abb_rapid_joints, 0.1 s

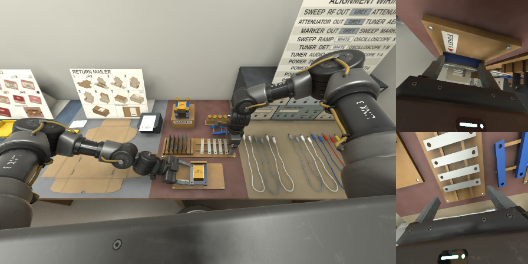R joints 93 25 -123 105 -58 -6 83, 477 -203 59, 0 0 -100, 100 -9 0, 110. L joints 70 34 -123 118 -8 -12 -126, 335 30 38, -6 -75 -65, 100 -8 0, 78. Torso joints 784. Base. Head -4 54. Camera 123 -6 670, 58 -4 -81, -8 -100 0
T_ROB_R: MoveAbsJ [92.7,24.7,-123.2,105.3,-58.2,-5.9,83.2], vmax, fine, tool0;
T_ROB_R: g_MoveTo 110.0;
T_ROB_L: MoveAbsJ [70.2,33.6,-123.4,118.2,-7.7,-11.9,-125.9], vmax, fine, tool0;
T_ROB_L: g_MoveTo 77.9;
Set_torso [783.6];
Set_base [0.0,0.0,0.0];
Set_head [-4.4,54.1];

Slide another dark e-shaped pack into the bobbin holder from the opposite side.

T_ROB_R: MoveAbsJ [92.8,24.7,-123.2,105.4,-58.1,-5.9,83.1], vmax, fine, tool0;
T_ROB_L: MoveAbsJ [70.3,34.0,-123.5,118.3,-7.7,-11.7,-126.1], vmax, fine, tool0;
